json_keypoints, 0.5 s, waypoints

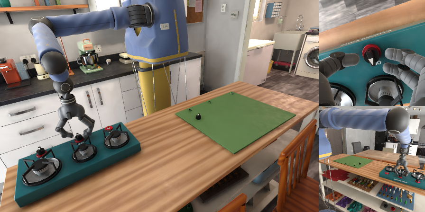R 467 -820 81, -1 -4 -100, 36 93 -4, 44, tips 0 -35 159, 15 33 160, -15 32 160. Base. Camera 1282 -838 584, -76 46 -47, 55 83 -7
{"arm": {"points": [468.5, -814.3, 201.2, 455.8, -849.6, 82.8, 479.0, -789.6, 79.9], "thumb": [0.0, -34.5, 158.9], "index": [15.2, 32.5, 160.2], "middle": [-15.2, 32.3, 160.0]}, "base": [0.0, 0.0, 0.000]}

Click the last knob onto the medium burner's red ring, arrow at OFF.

{"arm": {"points": [468.8, -811.5, 217.8, 456.1, -845.0, 98.8, 479.4, -784.2, 97.0], "thumb": [0.0, -34.3, 159.0], "index": [15.2, 33.3, 160.2], "middle": [-15.2, 32.7, 159.7]}}
